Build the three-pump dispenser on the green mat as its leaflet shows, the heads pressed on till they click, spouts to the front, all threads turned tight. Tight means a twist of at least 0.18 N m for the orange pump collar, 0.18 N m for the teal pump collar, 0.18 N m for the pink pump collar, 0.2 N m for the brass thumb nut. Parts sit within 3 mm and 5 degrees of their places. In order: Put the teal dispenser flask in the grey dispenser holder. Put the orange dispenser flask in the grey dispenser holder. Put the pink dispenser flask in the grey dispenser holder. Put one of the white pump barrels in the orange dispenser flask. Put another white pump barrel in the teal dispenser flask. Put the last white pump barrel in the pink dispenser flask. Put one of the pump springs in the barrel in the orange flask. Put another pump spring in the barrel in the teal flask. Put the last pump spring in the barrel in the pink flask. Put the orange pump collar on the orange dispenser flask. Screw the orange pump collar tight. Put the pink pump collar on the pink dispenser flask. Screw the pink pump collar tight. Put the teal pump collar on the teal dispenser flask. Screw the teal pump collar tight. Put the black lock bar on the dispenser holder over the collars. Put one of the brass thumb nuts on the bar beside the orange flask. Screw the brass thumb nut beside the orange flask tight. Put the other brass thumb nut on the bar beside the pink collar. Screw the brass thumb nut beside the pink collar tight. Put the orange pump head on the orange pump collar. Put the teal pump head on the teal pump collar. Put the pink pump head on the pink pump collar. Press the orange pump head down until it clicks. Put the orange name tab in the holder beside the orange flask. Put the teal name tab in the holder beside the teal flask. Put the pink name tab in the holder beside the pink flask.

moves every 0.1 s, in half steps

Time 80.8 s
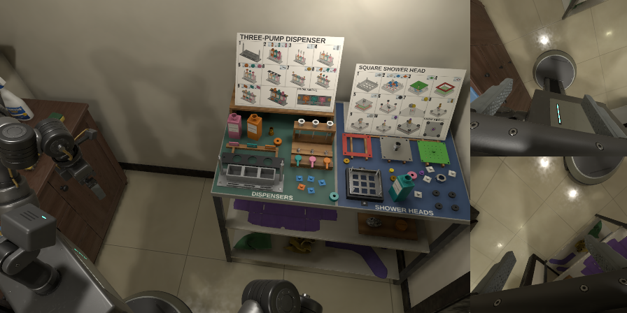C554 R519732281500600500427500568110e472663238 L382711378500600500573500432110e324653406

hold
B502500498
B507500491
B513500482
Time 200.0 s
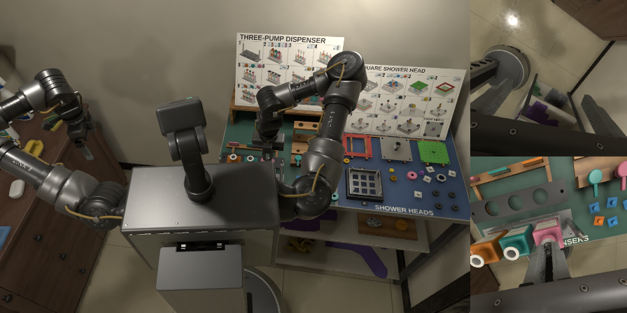C554 R514767437499600500599501484012e569670439 L363728430500600500483500599110e324654383

R500512500e493502502
Re493494500
hold
hold
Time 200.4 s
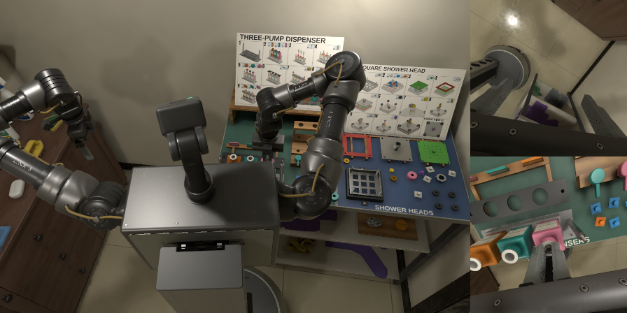C554 R514769437499600500599501484012e568670440 L363728430500600500483500599110e324654383

R501500498500500500511
hold
hold
hold
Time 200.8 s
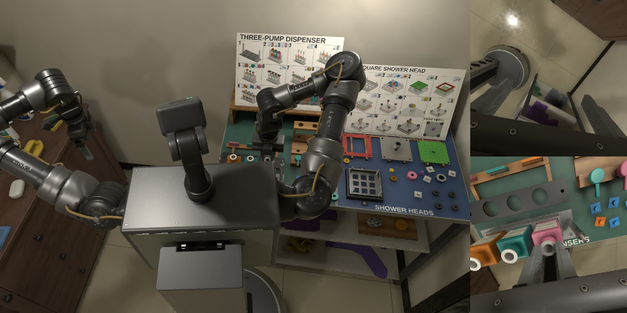C554 R514769437499600500599501484023e568670439 L363728430500600500483500599110e324654383

hold
hold
R502480504500504500500
R505460514500510500533
R512456534500518500500
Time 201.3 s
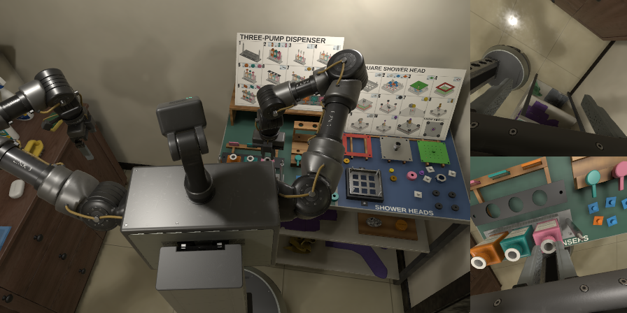C554 R515765438499600500598501480023e569667438 L363728430500600500483500599110e324654383

R517464558500526500500
R524484581500530500500
R528504596500534500500
R531522601500536500500
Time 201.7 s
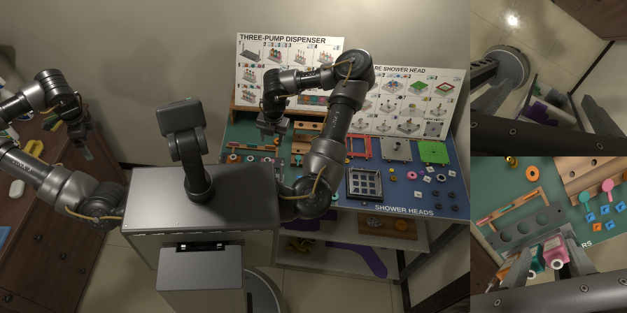C554 R519760451499600500593501463056e573666436 L363728430500600500483500599110e324654383

R531534598501536498500e489528514
R529548592501536498500e483536520
R525558586501536498500e478548523
R522572574501536498500e478556523
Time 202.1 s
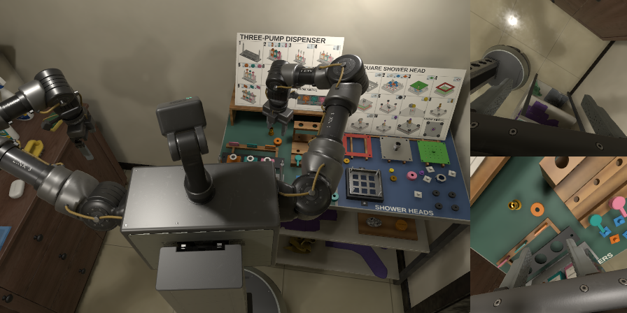C554 R526770474499600499577500437056e570674440 L363728430500600500483500599110e324654383

R519584564503536500500
R512594544502532501500
R506592522502524501500
R501574508503514500500
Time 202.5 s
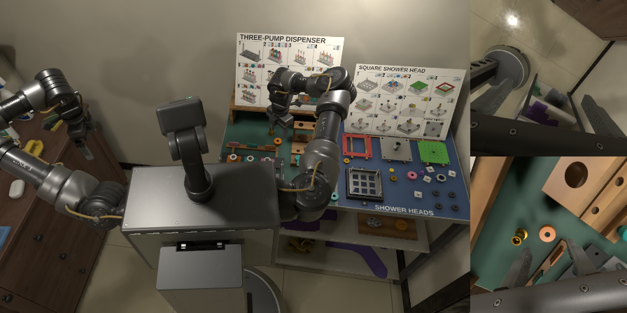C554 R529789484499600499561500420056e565689444 L363728430500600500483500599110e324654383

R499550502
R498528499
R500508500500500500500
hold
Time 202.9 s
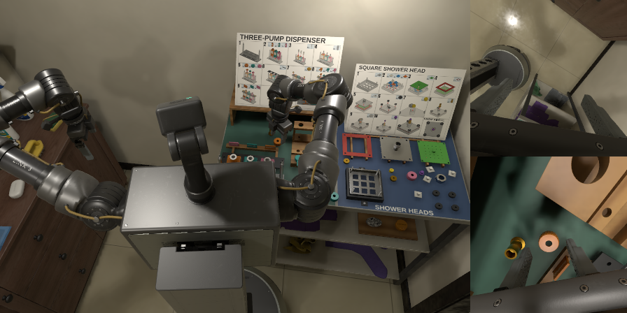C554 R529796484499600500559500419056e564694445 L363728430500600500483500599110e324654383

hold
R498518499500500500490
R498536499
R498540499
